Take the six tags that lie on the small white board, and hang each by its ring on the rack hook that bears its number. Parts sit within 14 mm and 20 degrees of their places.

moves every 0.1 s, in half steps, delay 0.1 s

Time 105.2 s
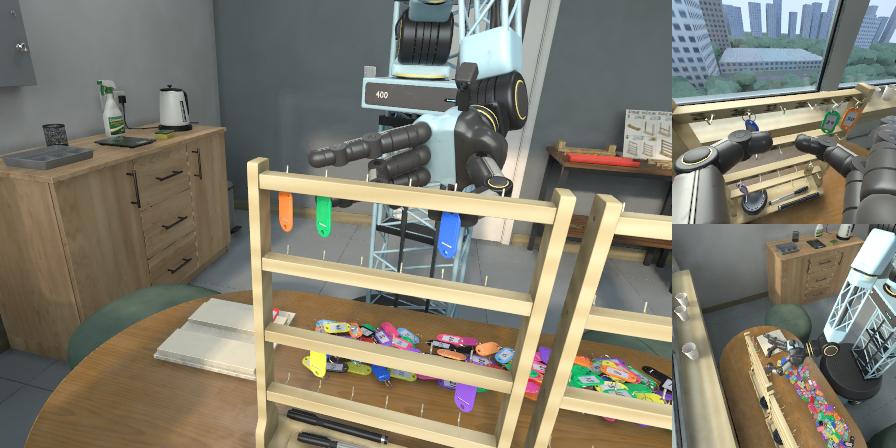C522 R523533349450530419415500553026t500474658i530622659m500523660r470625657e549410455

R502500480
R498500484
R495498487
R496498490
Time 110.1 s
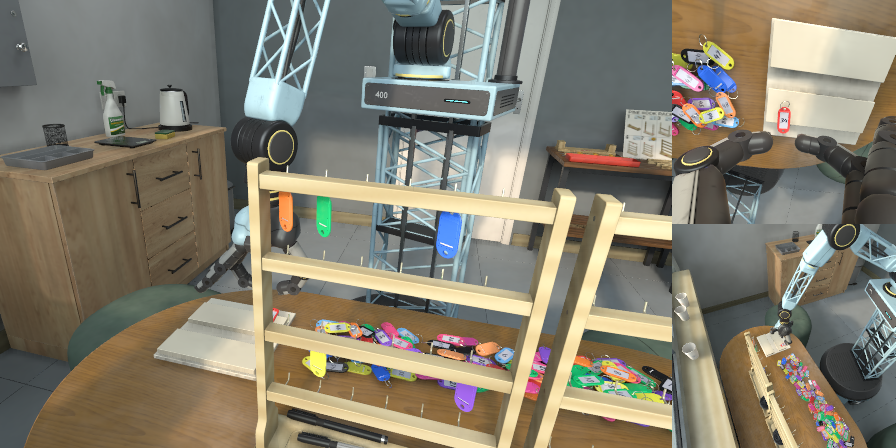C522 R472602417500600500401500517026t500474658i530622659m500523660r470625657e502429457

R500524500
R499542501
R499552501
R500548503500502500500
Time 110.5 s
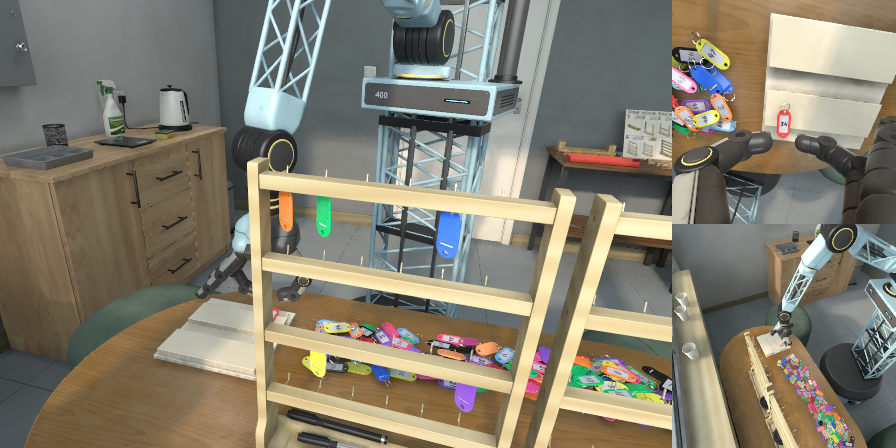C522 R472608417500600500401500516026t500474658i530622659m500523660r470625657e500436454

R500536500
R500524500
R500516500
hold
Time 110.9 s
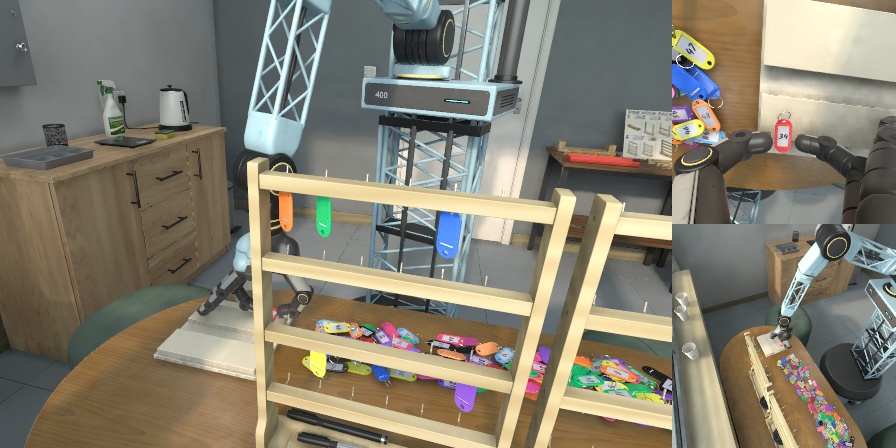C522 R472615417500600500402500517026t500474658i530622659m500523660r470625657e499441452

R501502501i500503498
Ri500504496
Ri500502498
hold
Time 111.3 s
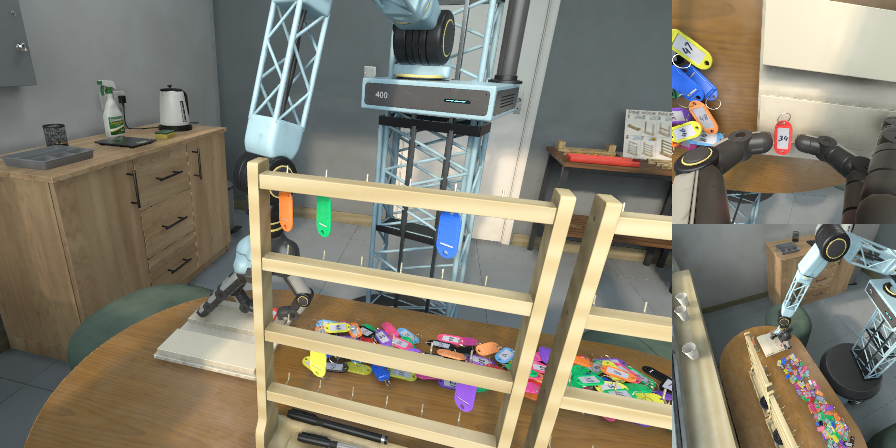C522 R472616417500600500402500517026t500474658i530624657m500523660r470625657e499441452

Rt500503500m500497500
Rt500505500m500496500
Rm500496500
Rt500504500m500496500
Rt500503500m500496500
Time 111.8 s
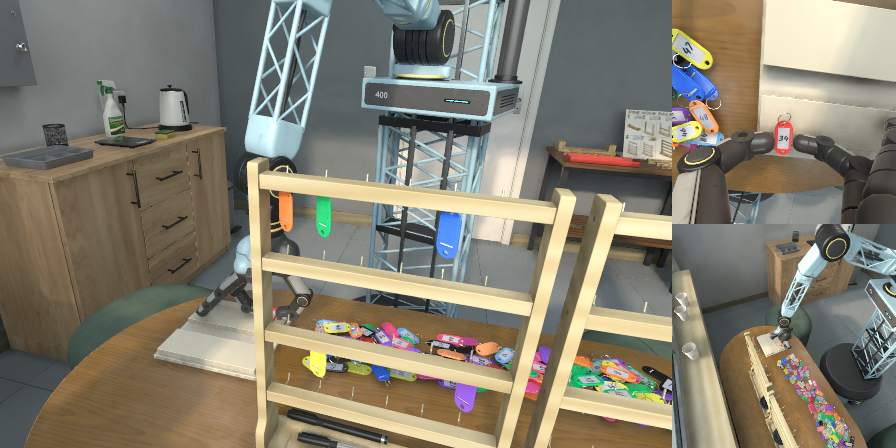C522 R472616417500600500402500517018t500478658i530625657m500520659r470625657e499441452

Rt500503500m500496500
Rt500498500m500500501
Rt500500499i500498502m500498499r500499501
Rt500501498i500493506m500496498r500495505
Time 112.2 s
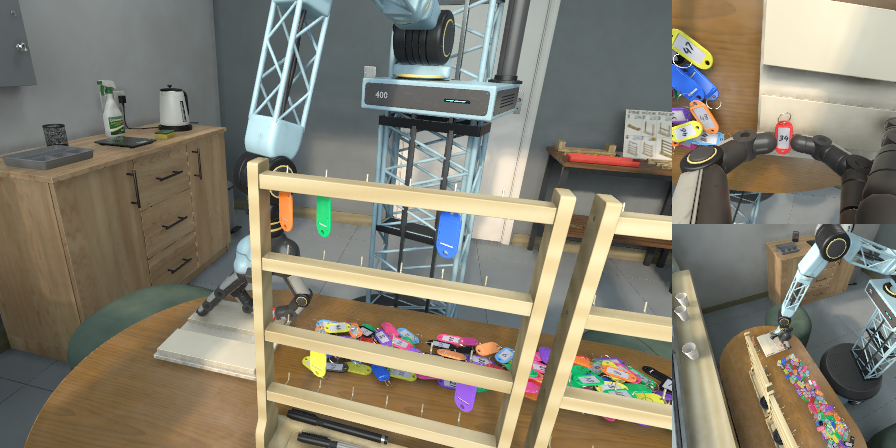C522 R472616417500600500402500517015t500479658i530625657m500518660r470625657e499441452

Rr500491507
R500494500t500503499i500493506m500496499r500491507
R500480500i500492506r500492506
R501460499499500501500i500492506r500492506
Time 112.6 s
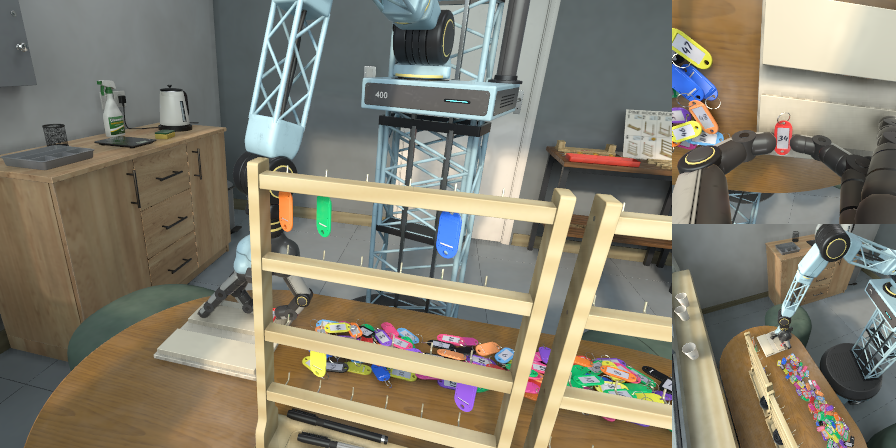C522 R472615417500600500402500517015t500479657i530619662m500517659r470616664e500439453

R506438494499498504500i500493505m500495498r500492505
R512418484497496511500i500492505r500492505
R522408474495494520500
R530404465494492524500i500494504r500494503e610424497
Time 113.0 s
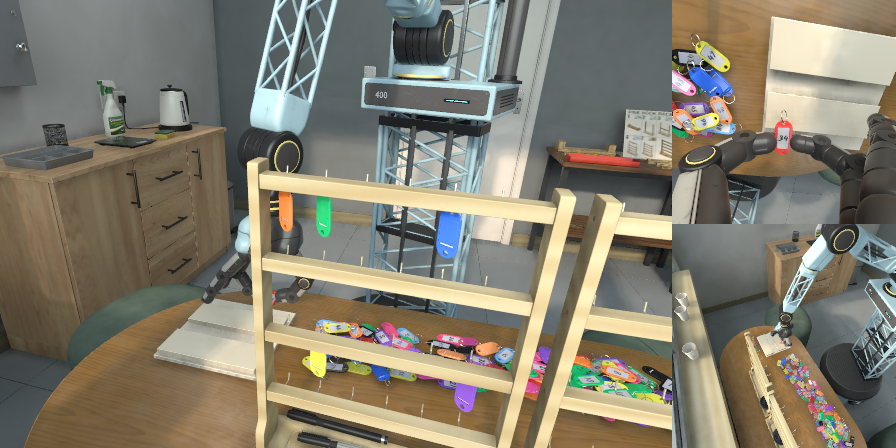C522 R473601415494600498401495516015t500479658i530609669m500517660r470607670e512425454

R537404458489494523500i500494503e610426506
R541406454484496520500r500495502
R550414448478500515500
R557420443473502508500i500497501
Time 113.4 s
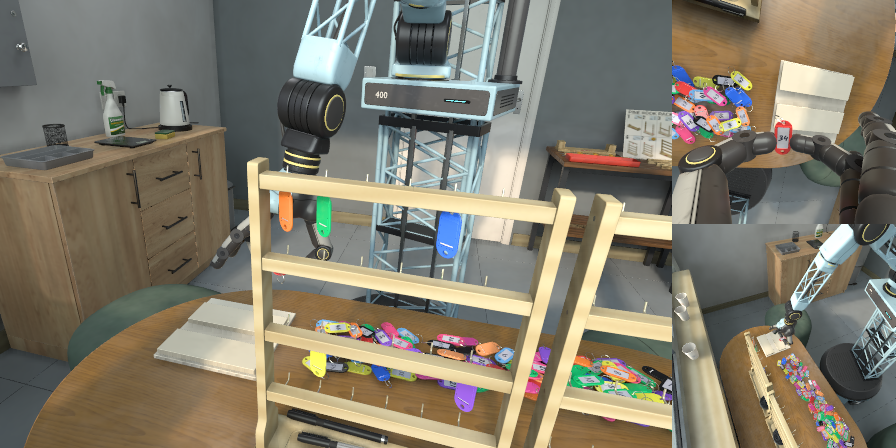C522 R481580406479597487403481513015t500479658i530602673m500517660r470601673e533410457

R558426442469504504500
R559430441466504501500
R562432440466506498500
R562432440467508499500
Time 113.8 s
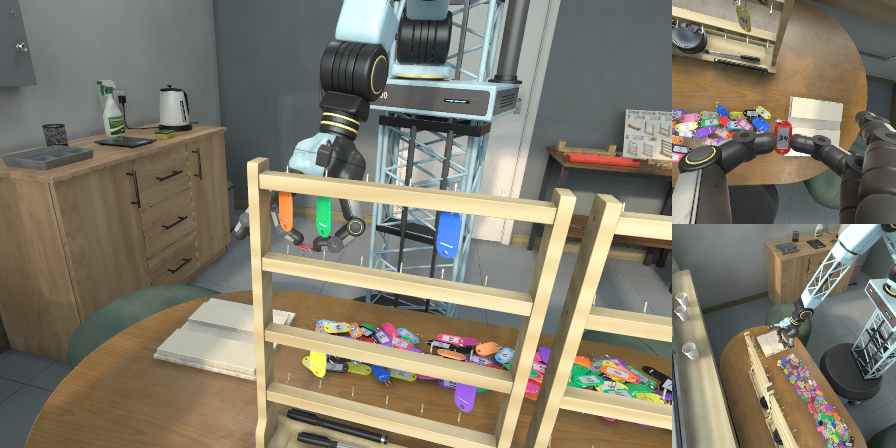C522 R494564393476591465404483521015t500479658i530599674m500517660r470600673e540400465

R562432440469508498500
R565432438470508496500
R559432438472512495500
R554442432474514495500
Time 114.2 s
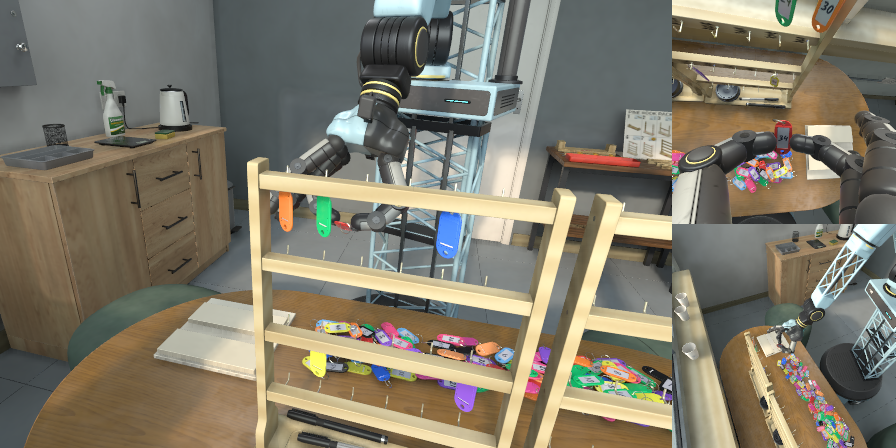C522 R507549380475582448405490530015t500479658i530599674m500517660r470600673e548393470

R533460421477516495500
R512484423482514496500
R496498441489510497500
R495502465493506499500
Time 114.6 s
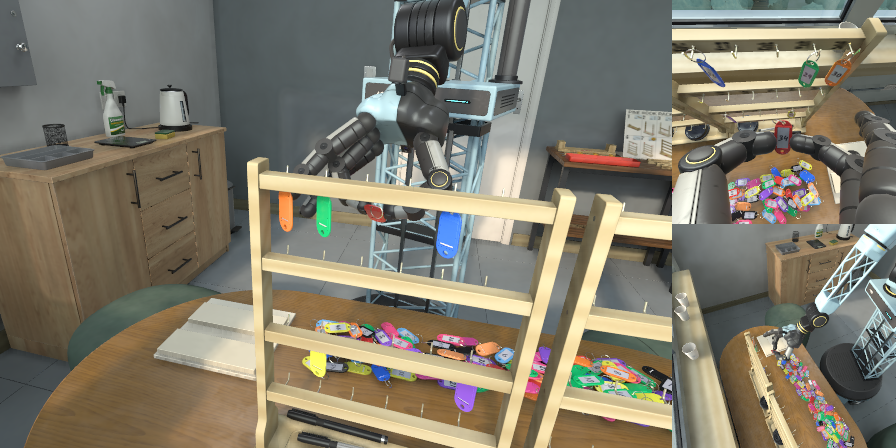C522 R513542364472574439409499541015t500479658i530599674m500517660r470600673e554396466

R497500486
hold
R499500501
hold
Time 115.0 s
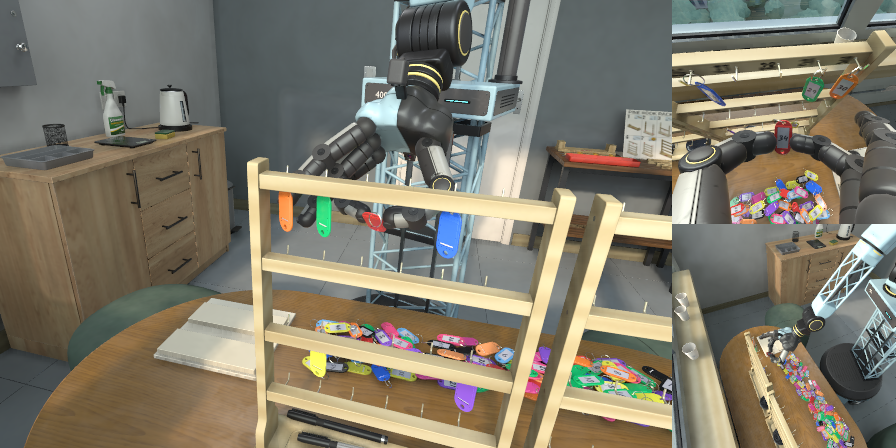C522 R513542361471573438410500543015t500479658i530599674m500517660r470600673e554397465

R498502496
R493506487
R487510476
R482514466
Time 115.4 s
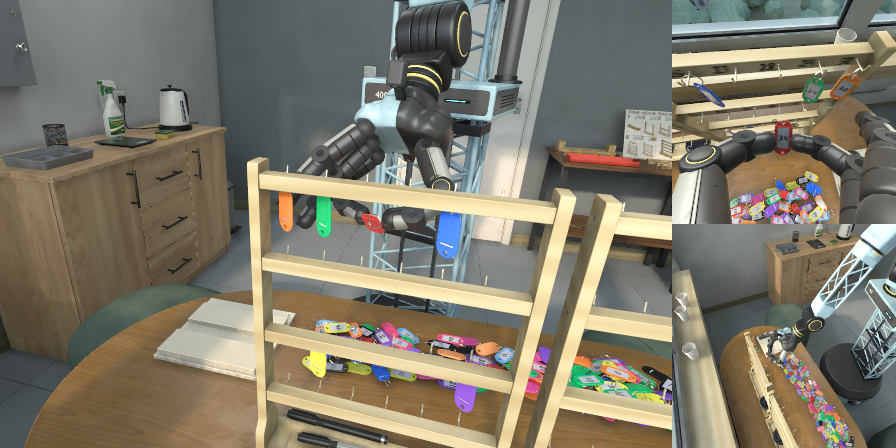C522 R512543359471573438410500543015t500479658i530599674m500517660r470600673e553399464

R482518466
R487518476
R494516489
R500516503
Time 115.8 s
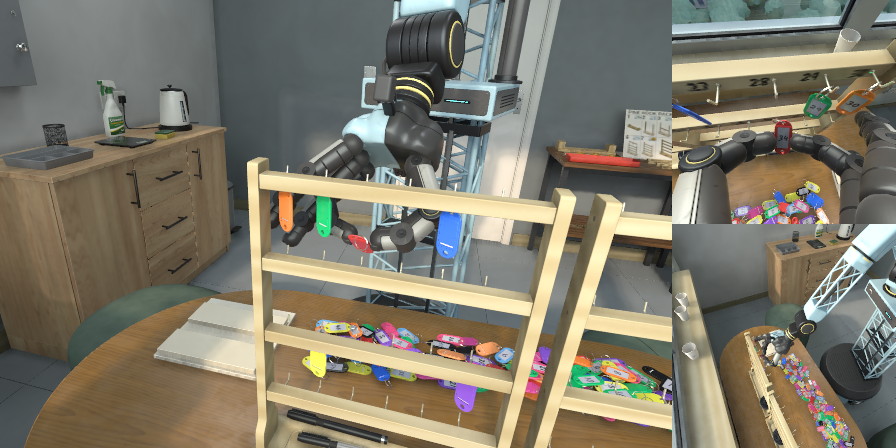C522 R508546353471573438410500543015t500479658i530599674m500517660r470600673e551404459

R503516508
R503514511
R505512513496500502500
R506514508489502506500
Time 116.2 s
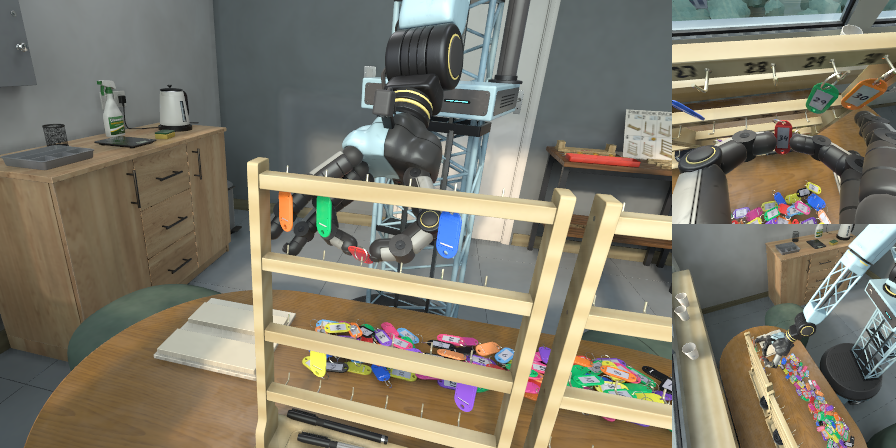C522 R509550354471573438410500543015t500479658i530599674m500517660r470600673e550405459

R506518503482506510500e518522481
R506522497475508512500e525536471
R504522493471510516500e529546464
R500520492469512518500e537556458
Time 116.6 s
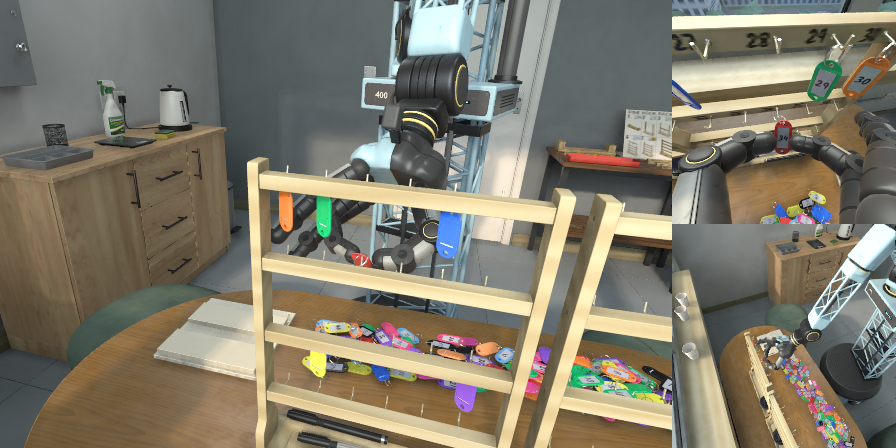C522 R510553354463561430412500547015t500479658i530599674m500517660r470600673e553412453

R500518492471514519500e544564456
R500518489471514519500
R498518487469516521500
R497520489469516521500
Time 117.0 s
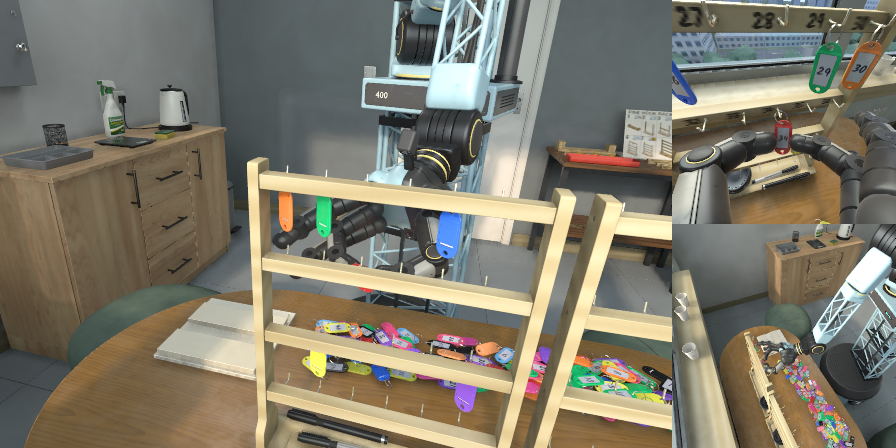C522 R509557352449540424417499555015t500479658i530599674m500517660r470600673e562425444

R497518489474514519500
R497514492479512516500
R498508496485508510500
R501506499492504506500
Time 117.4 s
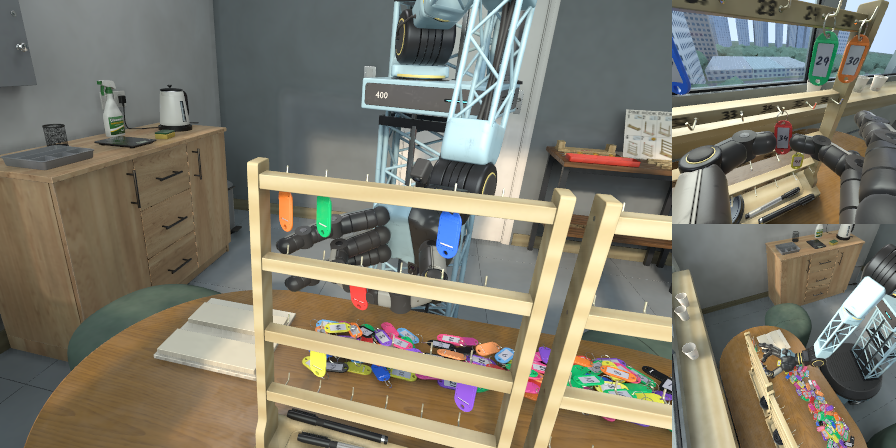C522 R509559350439520424422500563015t500479658i530599674m500517660r470600673e568439439

hold
hold
hold
hold
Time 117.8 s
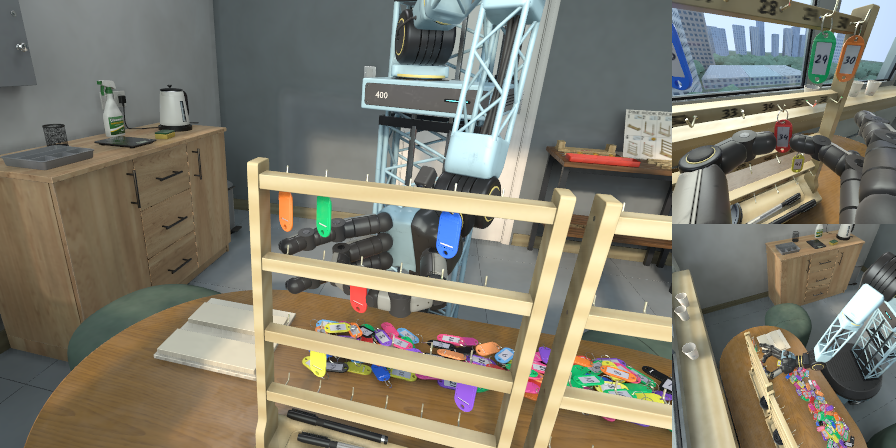C522 R509560350437517424423500563015t500479658i530599674m500517660r470600673e568440438

hold
hold
hold
hold
Rt500502500m500497499
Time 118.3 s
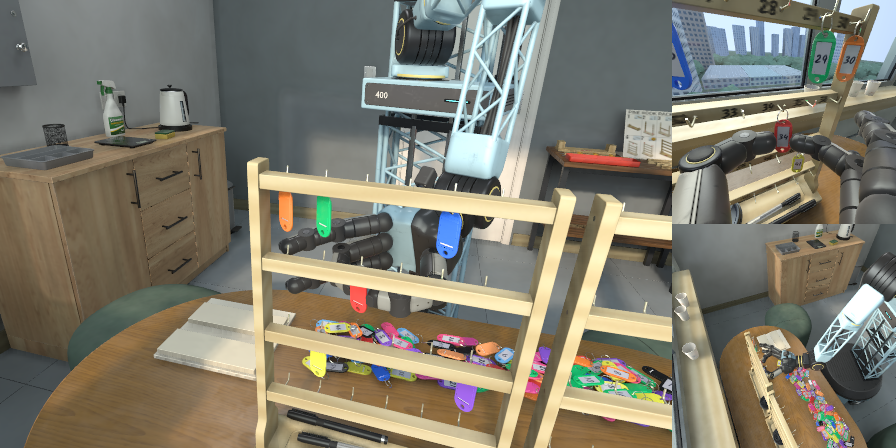C522 R509560350437517424423500563015t500479658i530599674m500517660r470600673e568440438

Rt500501500m500499500
Rt500499500m500501500
hold
Rt500498500m500502500
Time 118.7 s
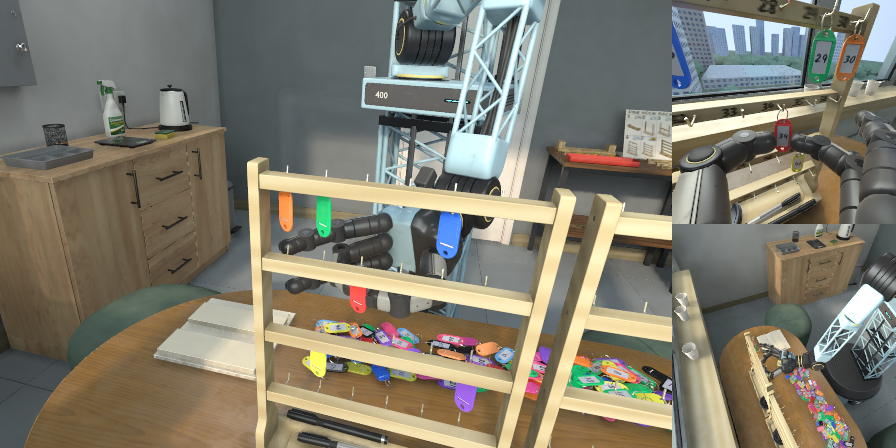C522 R509560350437517424423500564016t500478658i530599674m500517660r470600673e568440438

Rt500496500i500510494m500505500r500510494
Ri500515491m500506500r500517490
Ri500516490r500518488
Ri500512492r500515490
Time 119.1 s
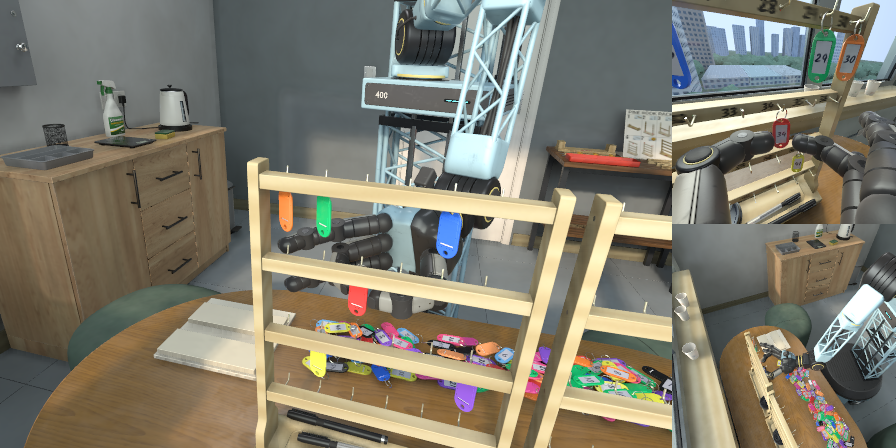C522 R509560350437517424423500564023t500475658i530610668m500522660r470611667e568440438

Ri500509493r500509493
Ri500508494r500506495
R500498503
Ri500504497r500505496
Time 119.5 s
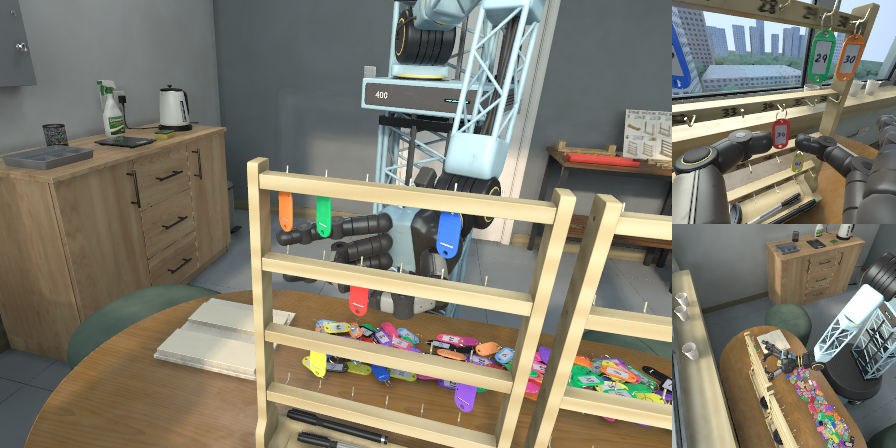C522 R509560350437517424423500564026t500474658i530622659m500524660r470621661e568440438

R500500503r500505496
Ri500501499
hold
hold
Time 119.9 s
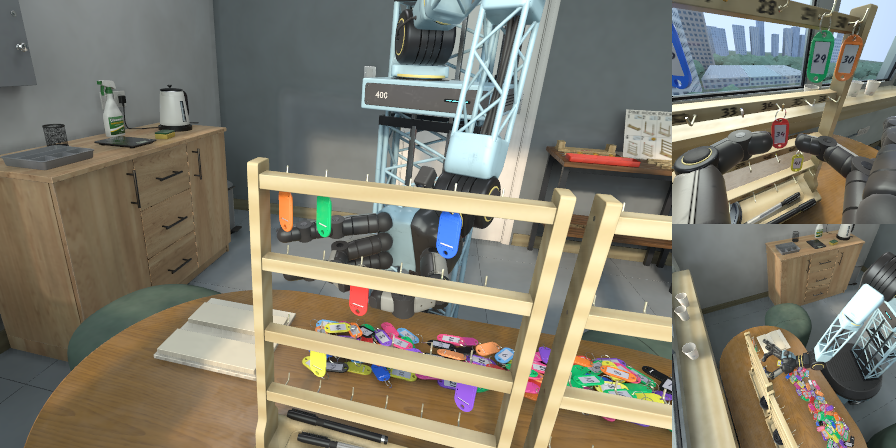C522 R509560350437517424423500564026t500474658i530624657m500524660r470624657e568440438

R503498514501498499500
R508498530504494496500
R512494548507492496500e502464516
R514488563508490494500e502452521
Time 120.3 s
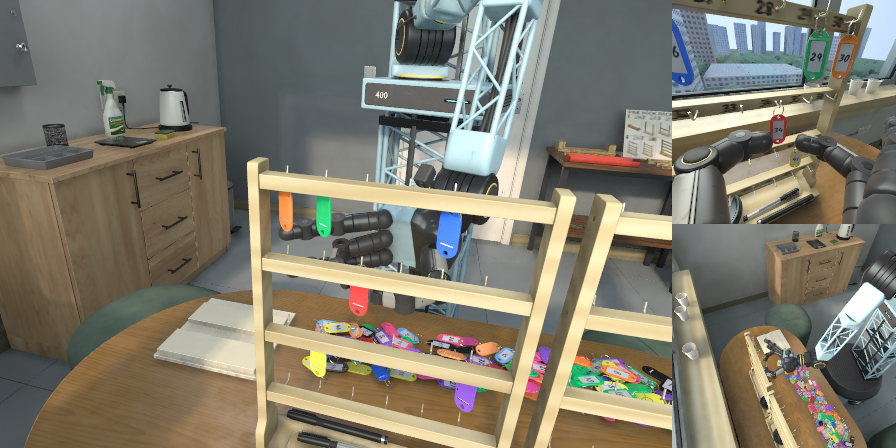C522 R510560354440520423421500561026t500474658i530624657m500524660r470625657e568436440

R517472572511486494500
R516454573513486493500
R516442573514486491500
R517434572514486491500
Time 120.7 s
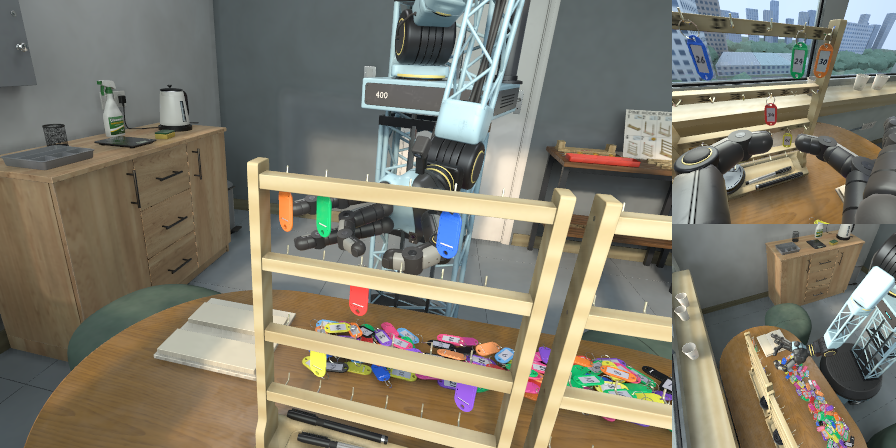C522 R514553370449529419416499554026t500474658i530625657m500524660r470625657e566419449

R517432569511486491500e483400570
R514438563510486493500
R511454546508490494500
R506470528507494496500
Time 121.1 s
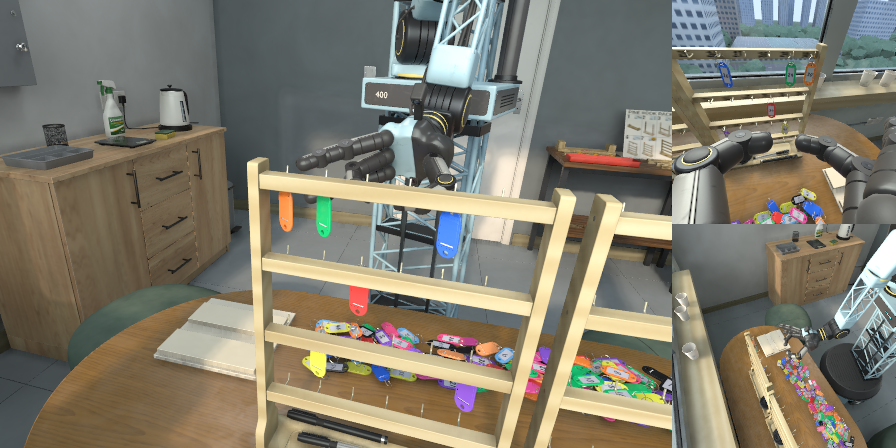C522 R518540384459538417411500545026t500474658i530625657m500524660r470625657e562400462

R502484513
hold
R500500500
hold
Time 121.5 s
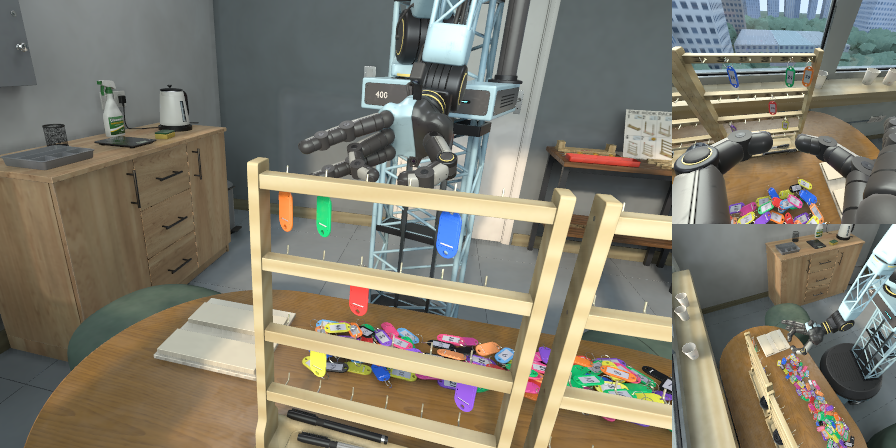C522 R519537386461541418410500543026t500474658i530625657m500524660r470625657e561397465

hold
hold
hold
hold
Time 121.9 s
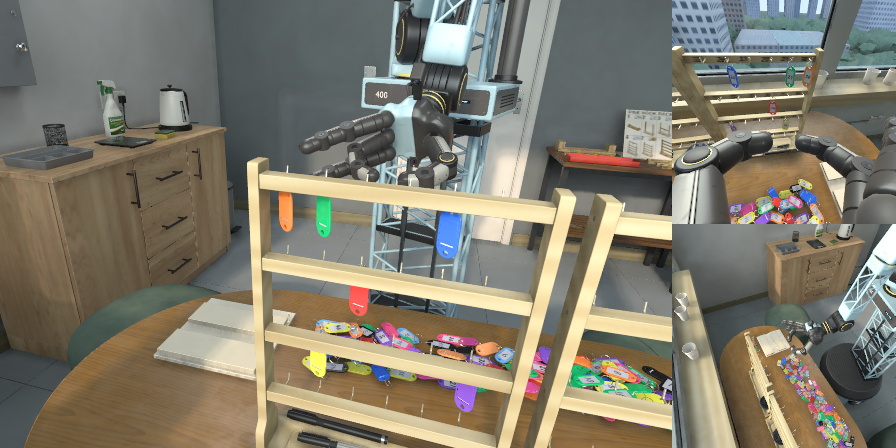C522 R519537386461541418410500543026t500474658i530625657m500524660r470625657e561398465

hold
hold
hold
hold
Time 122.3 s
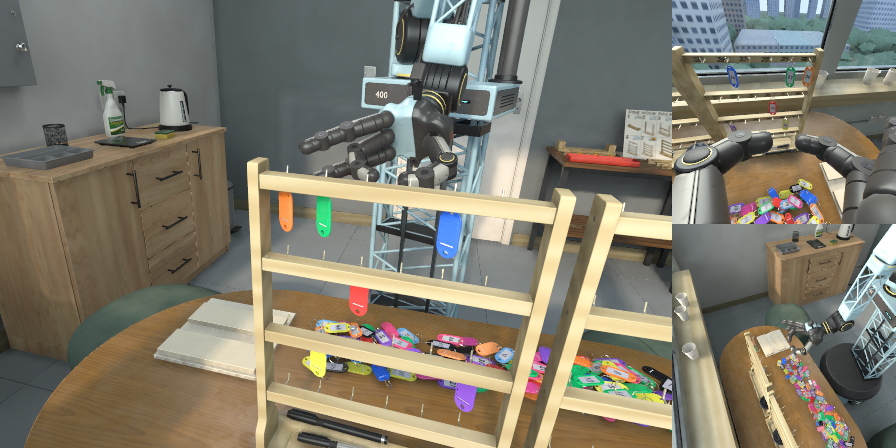C522 R519537386461541418410500543026t500474658i530625657m500524660r470625657e561398465

done
